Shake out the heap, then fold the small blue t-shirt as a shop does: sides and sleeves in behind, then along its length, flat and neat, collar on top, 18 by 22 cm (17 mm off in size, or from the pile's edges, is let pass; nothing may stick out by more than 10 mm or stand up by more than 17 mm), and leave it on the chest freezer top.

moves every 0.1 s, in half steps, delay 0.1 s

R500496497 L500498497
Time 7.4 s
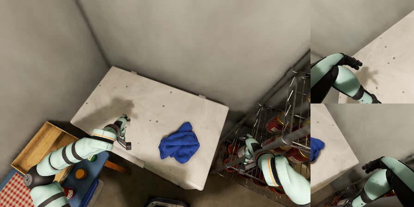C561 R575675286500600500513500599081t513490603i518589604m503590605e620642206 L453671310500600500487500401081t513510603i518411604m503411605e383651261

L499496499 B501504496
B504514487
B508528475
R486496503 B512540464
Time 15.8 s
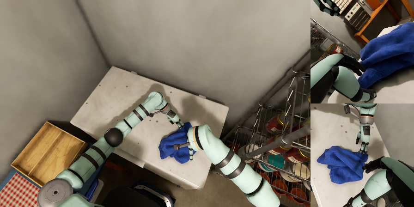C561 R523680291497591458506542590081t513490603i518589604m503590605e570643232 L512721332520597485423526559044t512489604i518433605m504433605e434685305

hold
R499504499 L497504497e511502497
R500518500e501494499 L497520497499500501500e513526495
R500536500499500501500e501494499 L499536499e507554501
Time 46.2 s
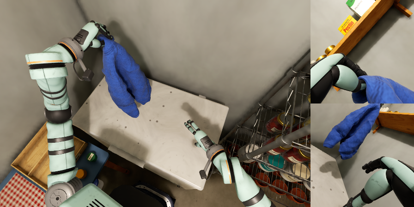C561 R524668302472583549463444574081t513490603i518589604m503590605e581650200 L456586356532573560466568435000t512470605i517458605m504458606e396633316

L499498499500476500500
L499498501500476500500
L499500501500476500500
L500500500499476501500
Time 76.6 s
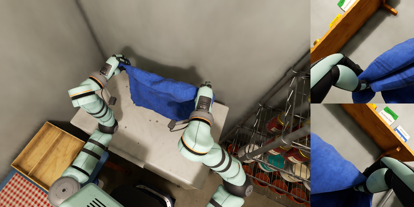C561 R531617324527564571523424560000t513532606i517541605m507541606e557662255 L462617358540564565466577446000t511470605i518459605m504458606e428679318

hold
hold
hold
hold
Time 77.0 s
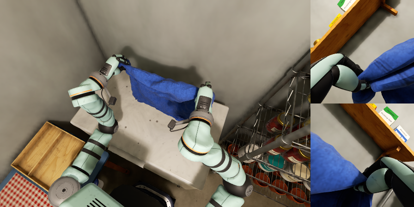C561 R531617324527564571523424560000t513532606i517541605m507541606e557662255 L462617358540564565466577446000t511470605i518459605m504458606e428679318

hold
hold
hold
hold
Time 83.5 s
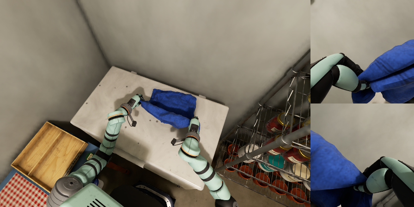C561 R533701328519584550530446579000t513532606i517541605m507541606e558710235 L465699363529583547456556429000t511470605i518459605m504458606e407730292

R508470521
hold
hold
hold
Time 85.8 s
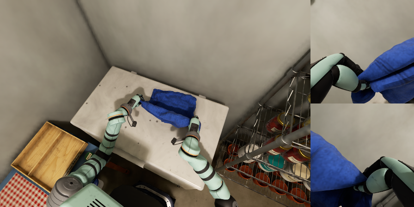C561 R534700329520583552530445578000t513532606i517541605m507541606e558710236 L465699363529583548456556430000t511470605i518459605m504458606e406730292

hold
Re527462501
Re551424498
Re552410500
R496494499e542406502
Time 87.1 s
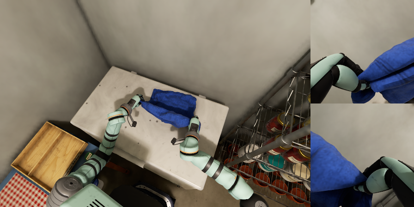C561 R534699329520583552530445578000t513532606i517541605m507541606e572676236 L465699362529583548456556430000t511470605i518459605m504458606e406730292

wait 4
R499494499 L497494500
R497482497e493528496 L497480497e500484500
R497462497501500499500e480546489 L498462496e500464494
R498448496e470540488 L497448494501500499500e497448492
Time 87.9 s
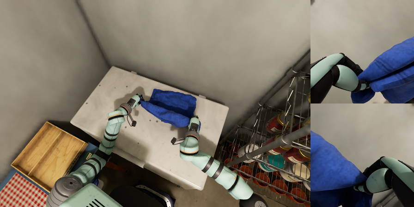C561 R533698330520583551530445578000t513532606i517541605m507541606e571678236 L465697363529583547456556430000t511470605i518459605m504458606e406729292

R497444494e464532491 L497444494e498444493
R498450496e463524493 L497450497e500446494
R500458500e462516494 L500456500e500450494
R500464503e460512496 L501462501e498452493
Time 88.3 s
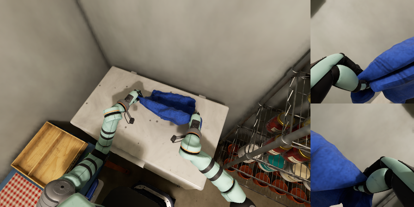C561 R533686329520583552529444578000t513532606i517541605m507541606e564685233 L464685362530582548457557430000t511470605i518459605m504458606e406717291

R499466501e455514496 L500466500e497454492
R499474499500500500500e450518492 L499476499499500501500e494460486
R500490497e450530494 L499490499e494474489
Re467526500
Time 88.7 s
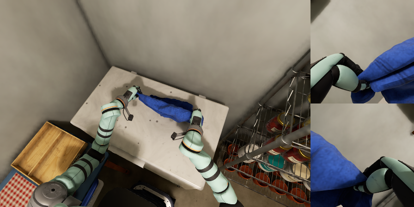C561 R533679330520583552529445578000t513532606i517541605m507541606e555688232 L465678363529583548456556430000t511470605i518459605m504458606e405707289

hold
hold
hold
hold
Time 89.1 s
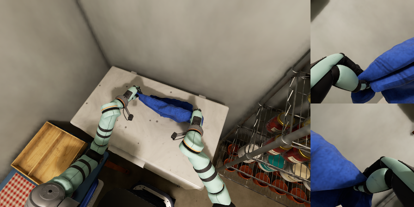C561 R534680330520583551529445578000t513532606i517541605m507541606e550691231 L465679363529583547456556429000t511470605i518459605m504458606e405706288

Le487494507
R497496497 Le450480530
L500496497e418460549
Le408444554
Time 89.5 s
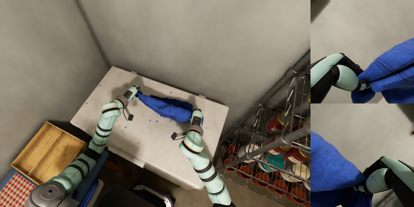C561 R534679329520583552529444578000t513532606i517541605m507541606e550691231 L465678362529583548456556430000t511470605i518459605m504458606e400705291

Le412430552
Le421418549
Le431410545
Le443406540
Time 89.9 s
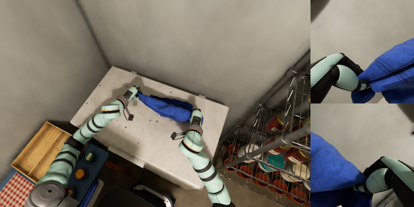C561 R533680330520583552529445578000t513532606i517541605m507541606e550691231 L465679363529583548456556430000t511470605i518459605m504458606e381690301

Le456402532
Le467402526
Le477404522
Le486410517
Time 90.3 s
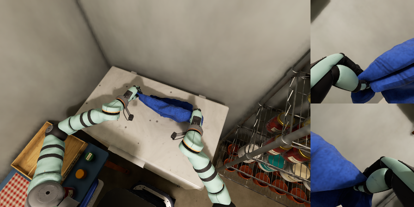C561 R533679330520583552529444578000t513532606i517541605m507541606e550691231 L465679363529583548456556430000t511470605i518459605m504458606e370670308

L499496499e496442510
hold
hold
hold
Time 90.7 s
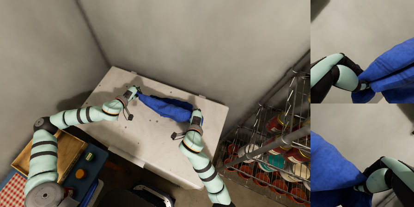C561 R533680330520583552529445578000t513532606i517541605m507541606e550691231 L464679363529583548456556429000t511470605i518459605m504458606e368657310

hold
hold
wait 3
Re514484500
Re540454499
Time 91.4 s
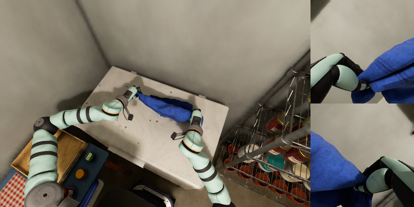C561 R533680330520583552529445578000t513532606i517541605m507541606e550691231 L464679363529583547456556429000t511470605i518459605m504458606e368657310

R500496497e555428497
Re554414498
Re547410500
Re537410502
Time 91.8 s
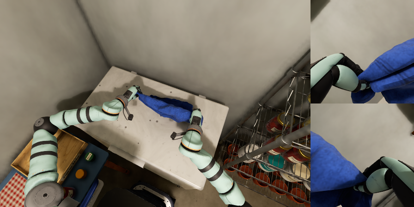C561 R533679330521583552529444578000t513532606i517541605m507541606e560677231 L465679363529583547456556430000t511470605i518459605m504458606e368657310

Re527416503
R500496497499500501500
R501496496
hold
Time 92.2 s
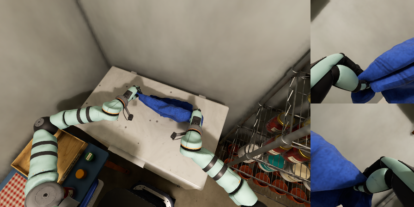C561 R533680330520583552530445578000t513532606i517541605m507541606e566662232 L464679363529583547456556430000t511470605i518459605m504458606e368657310

hold
hold
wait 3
R497506492e501498499 L497506489499500501500
R492516485499500501500 L492518482
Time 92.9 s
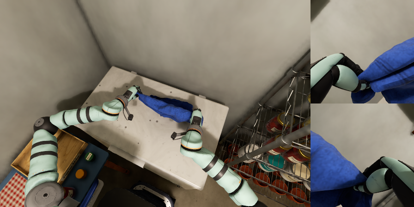C561 R533679330520583551530445578000t513532606i517541605m507541606e566662231 L464679363529583547456556430000t511470605i518459605m504458606e368657310

R489528476 L489528476499498501500
R486538471496500502500 L486538471496498502500
R485540469494498503500 L486542468494500503500
R485542469 L485544469494498503500
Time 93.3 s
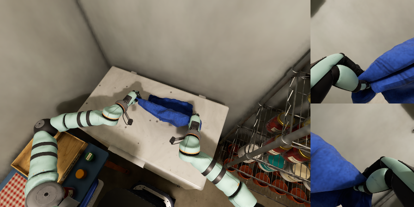C561 R531686325519584550530446579000t513532606i517541605m507541606e567665229 L462685358528584546456554428000t511470605i518459605m504458606e366661309

R486542471496500502500 L486544471496498504500e491518492
R488542472494500503500 L486544471496498504500e494516492
R488544472494500503500 L486544474494498503500e491518492
R488546472493500502500 L488544472493500504500
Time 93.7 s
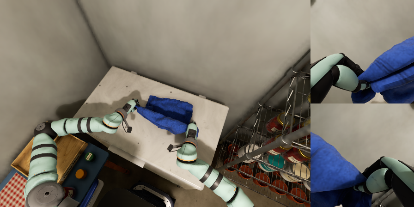C561 R529696319517586547530450581000t513532606i517541605m507541606e567670226 L459696352525587543456550426000t511470605i518459605m504458606e363665306

R486546474492500503500e497518492 L488546472493500504500
R487546476492500503500e496516493 L488546475493500504500
R488546475492500503500e494520492 L488546475493500504500
R486546474492500503500e495522490 L486546474493500504500
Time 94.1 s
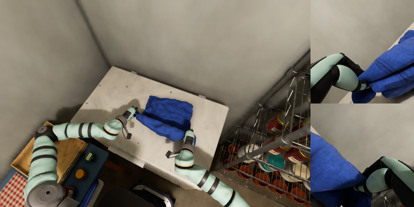C561 R526707313516589542531455584000t513532606i517541605m507541606e566675223 L457707346523589539455545423000t511470605i518459605m504458606e362669304

R486546471490500505500e495520490 L488544472490500505500
R486544471490500505500e495520490 L486544471489500506500
R485542469490500505500e495518490 L485540469490500507500
R485538467489500503500 L483538465490500507500
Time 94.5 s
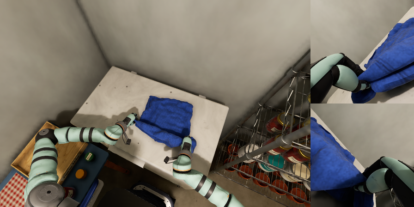C561 R523718307513592536532462586000t513532606i517541605m507541606e565680221 L454718340519593533453538420000t511470605i518459605m504458606e361673302

R483532462487500505500 L480534462489500506500
R479526461489500506500 L479528461489500506500
R482518467490500505500 L483516465492500506500
R486510474492500503500 L488508472493500504500
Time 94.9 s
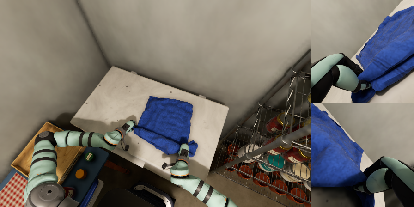C561 R519726299510595528534470589000t513532606i517541605m507541606e564684218 L450726332515596525452529418000t511470605i518459605m504458606e358676300

R492504485 L494502486
L498500496
hold
hold
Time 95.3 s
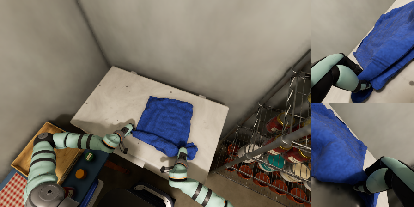C561 R517728296509597524534474590000t513532606i517541605m507541606e564686217 L448728329513597522451526417000t511470605i518459605m504458606e357676299

R500496497
hold
L501496499
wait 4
R500498497499500501500t502524490 L500498500499500501500
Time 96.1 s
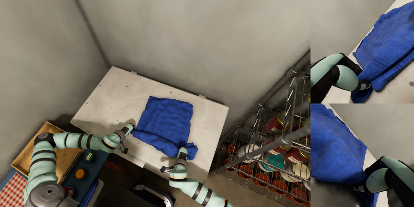C561 R517728296509597524534474590000t513532606i517541605m507541606e564686217 L448728329513597522451526417000t511470605i518459605m504458606e358676299

R500500500494500503500t501512496i500497499m497499498 L500502500496500504500t502487496i500503499m499498499
R500502500493500502500t499486501i501522503m497519502 L501502499493500504500t501513502i501478504m498476502
R500502500494500503500t500465500i501536502m500539500 L501500499494500503500t501534500i500463502m499461500
Rt500461499i500538499m499539499 Lt501538499i500461499
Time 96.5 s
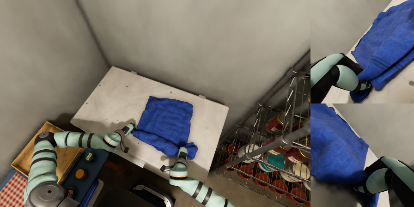C561 R517729296508598521534478591013t512527606i518552608m504552608e564685218 L449728329511598519451521416016t512474606i519448608m503444608e359676300

Rt500474497i500525497 Lt501526497i499474496
Rm499511498 Lt501511498i499488497m501491498
Ri500504499 Li499496499
R500498497 Lm500497499
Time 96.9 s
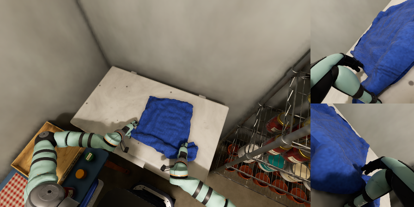C561 R517729296507598520534479591077t513495605i518585606m504585606e564685218 L449729329510598518450521416078t513506605i518415605m503417606e359676300

Rt500499500
hold
hold
hold
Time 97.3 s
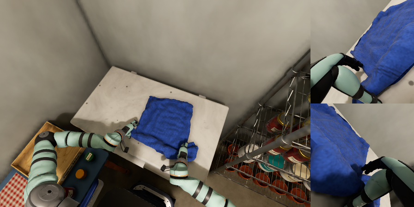C561 R517729296507598520534479591079t512493604i518585606m504585606e564685218 L449729329510598518450521416079t513507604i518415605m503415605e359676300

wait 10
R501498499
hold
hold
R497478494497500500500e506486508 L497480492497500503500
R494458489493500502500e510476512 L495458487493502504500
R495436487489498503500e512466517 L494436489492502506500e499448518
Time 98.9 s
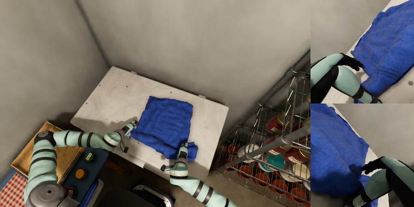C561 R517726295507598518534480592079t512494604i518585606m504585606e565684218 L448726328509598516450519415079t513507604i518415605m503415605e359675300

R497420489485498505500e513452521 L495420490487502507500
R497414494480494506500e514440526 L498414493483506512500
R499412499478492506500e512432531 L503412497481508515500
R501412501478490506500e511428529 L504412501482510516500
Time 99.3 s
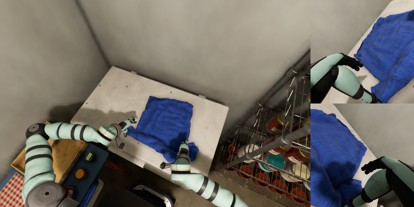C561 R516709293503600506532493595079t512494604i518585606m504585606e567674222 L447709326503600506446506416079t513507604i518415605m503415605e358661305

R500412503478490506500 L506410503482510516500
R500412503478490506500 L507412501481510515500
R500410503476490508500 L508410500481510515500
R500412506476490508500 L508410500481510515500
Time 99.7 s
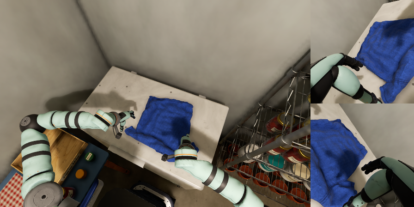C561 R517690294499599489524511596079t512494604i518585606m504585606e569657229 L448690327491599492440488421079t513507604i518415605m503415605e362647308

R502412507478490506500 L510412501481510515500
R502412507478490506500 L511412502481510515500
R500414508478490506500e478444529 L514414502481510515500
R502428507482492505500 L511430502485508510500
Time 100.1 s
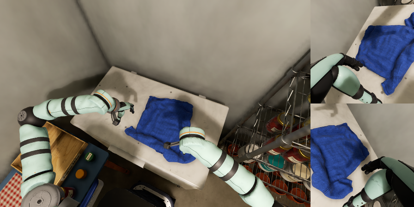C561 R517671295496596471516529594079t512494604i518585606m504585606e567641233 L450671327480596479437470428079t513507604i518415605m503415605e370635311

R502448504486494503500 L507450501490506507500
R500472500 L504472498495502506500
R499490499
hold
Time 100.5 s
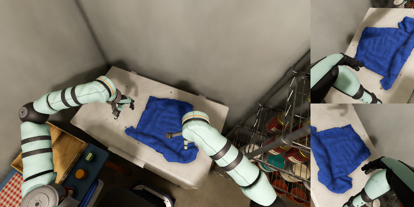C561 R517662297495593463512537592079t512494604i518585606m504585606e564633237 L452662328474592472436462433079t513507604i518415605m503415605e376628312

hold
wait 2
R497516492506502500500t500505500i500496500m500496500 L500512492504498496500t500495500i500504500m500505500
R492534485511504497500 L498532484510496493500
R489554476518506495500i500496500m500496500 L495552476515494490500t500495500i500504500m500505500
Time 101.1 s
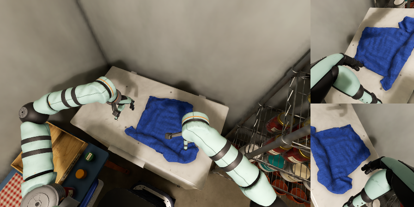C561 R517664296495593465513536593077t513495605i518584606m504585606e564634236 L452664327475593474436464432077t513506605i518416606m503416605e376629312

R486570471524506495500t500503500i500497500m499496500 L495566470519492485500t500496500i500504500m500505500
R485576469524506495500t500504500i500496500m499496500e518566475 L495572470521490484500t500496500i500504500
R485576469524508495500t500501500i500499500m499500500e512570478 L496572469519490482500t499500500i500499500m500501500e471552492
R485578472525508494500t500505500i500498500m500499500 L496574469519490482500t500494500i500502500m500502500
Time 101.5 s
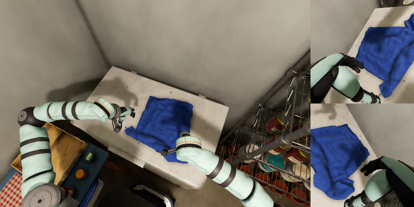C561 R514679291498598480518520596066t513500605i518578606m503579606e569645231 L451678322485598486438480424064t513499605i517422606m503423605e369636311

R485580472525508494500t500501500i500499500m500498500 L495576468519490485500t500499500i500501500m500501500
R485578472525508494500t500505500i500498500 L493574469519492485500t500495500i500503500m500502500
R484578471525506494500t501512500i500492500m500495499 L496572469521492484500t500501500i500501500m500499500
R484578471525506494500t500502500i500499500m500499500 L496574469521490484500m500499500
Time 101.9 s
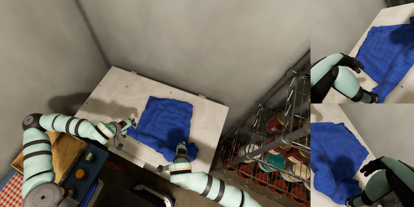C561 R511697286501600500525500597061t513503605i518577606m503577606e570660226 L451695316498600500442499418060t513496605i517423606m503424605e364648309

R485574472522508494500t500495500i500502500 L498570470521490484500
R488560478518506495500 L498556476518492487500
R491542483515504495500 L498540482512496490500
R495520490 L498520490
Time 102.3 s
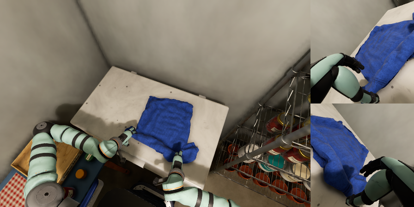C561 R508713281505599516529483594060t513504605i518576606m503576605e567677220 L451710311508599515449517416061t513497605i517424606m503423605e364665307

R498504496 L498504496
hold
hold
R493492507506496500500t500496500i500504500m500504500 L510492512500504500500
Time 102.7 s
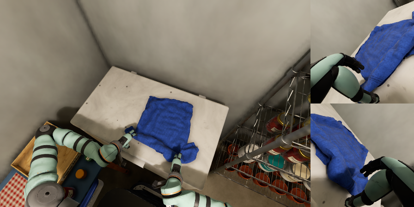C561 R508716280506598520529479593062t513502605i518576606m503576606e566680218 L451713310511598517450520416061t513497605i517424606m503423605e363668305

R485488516508492500500t500490500i500510500m500510500 L522488526499510501500
R477486525510486498500t500488498i500512498m500512499 L534486540496516504500
R470486532514482497500t500492498 L544484550496522504500
R468488534516480498500m500505500 L548486551496524504500
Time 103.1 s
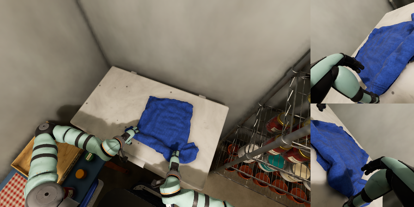C561 R505715284506597525523474594080t513493604i518586605m503585605e565680221 L455712315510598515443518419061t513497605i517424606m503423605e365665307

R470490532516480498500i500501500 L547488550496524504500
R473490529516480498500 L547488547496524504500
R474494528516480498500e499486516 L548490545496526504500e536478517
R477496528517480499500e499486513 L548494542494524503500
